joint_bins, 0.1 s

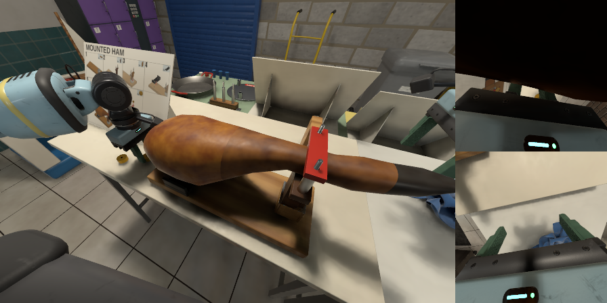R joints 139 52 -88 94 -79 104 -36, 530 -315 140, -1 0 -100, 98 -18 0, 110. L joints 130 66 -95 108 93 -91 -57, 489 358 19, 0 0 -100, -99 17 0, 28. Torso joints 321. Base. Head 14 45. Camera 220 20 374, 69 17 -70, 25 -97 0

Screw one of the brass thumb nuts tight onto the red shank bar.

128 128 128 128 128 128 128 254 129 128 129 128 129 126 128 52 128 128 128 128 128 128
